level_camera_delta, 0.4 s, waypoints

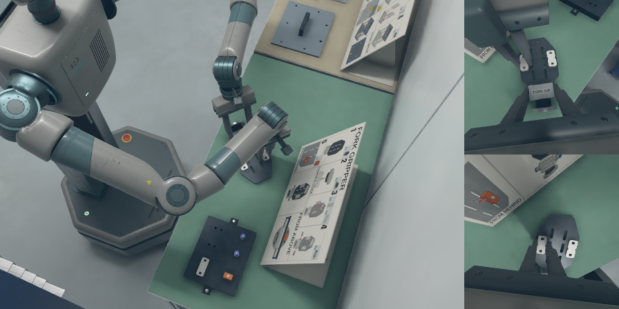R 93 1385 666, -3 100 7, -90 0 -43, 21. L 20 1381 729, 17 92 -36, -90 0 -43, 60. Base. Camera 1415, -1 90 43, 100 1 0

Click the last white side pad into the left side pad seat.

R499503500500500500479 L500499500500500499490 B500500500
